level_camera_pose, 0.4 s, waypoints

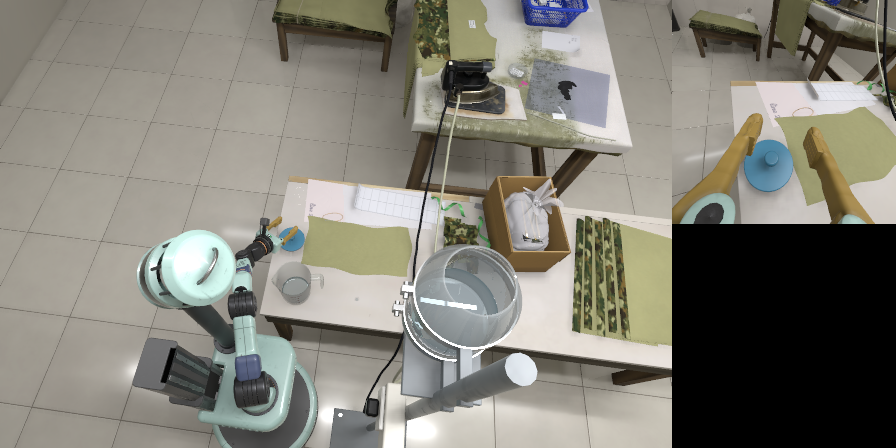R -161 1343 678, 49 44 75, 84 0 -55, 52. Camera 1486, 1 89 46, 100 -1 0
R460836419549544575584500445052

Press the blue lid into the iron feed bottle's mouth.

R460844419
